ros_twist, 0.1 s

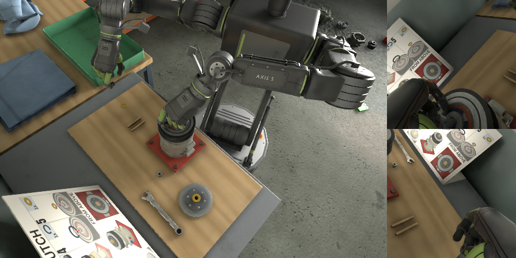R 373 -415 150, 0 3 -100, 100 7 1, 20, tips 17 23 106, 17 71 108, 6 44 75, -10 40 66, -21 39 59. L 451 -162 171, 0 -1 -100, -79 61 -1, 25, tips 18 -19 108, 17 -74 109, 6 -45 63, -10 -43 56, -22 -42 51. Camera 811 -13 799, -49 -13 -86, -37 93 7

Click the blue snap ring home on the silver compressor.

right_twist: {linear: {x: 0.001, y: 0.004, z: -0.158}, angular: {x: 0.00, y: 0.00, z: 0.00}}
right_gripper: {position: 0.020}
right_thumb: {thumb_x: 0.000, thumb_y: 0.000, thumb_z: 0.000}
right_index: {index_x: 0.000, index_y: 0.000, index_z: 0.000}
right_middle: {middle_x: 0.000, middle_y: 0.000, middle_z: 0.000}
right_ring: {ring_x: 0.000, ring_y: 0.000, ring_z: 0.000}
right_little: {little_x: 0.000, little_y: 0.000, little_z: 0.000}
left_twist: {linear: {x: -0.003, y: -0.005, z: -0.007}, angular: {x: 0.08, y: -0.03, z: -0.01}}
left_gripper: {position: 0.010}
left_thumb: {thumb_x: 0.002, thumb_y: 0.101, thumb_z: 0.020}
left_index: {index_x: -0.007, index_y: -0.109, index_z: 0.030}
left_middle: {middle_x: 0.000, middle_y: 0.000, middle_z: 0.000}
left_ring: {ring_x: 0.000, ring_y: 0.000, ring_z: 0.000}
left_little: {little_x: 0.000, little_y: 0.000, little_z: 0.000}
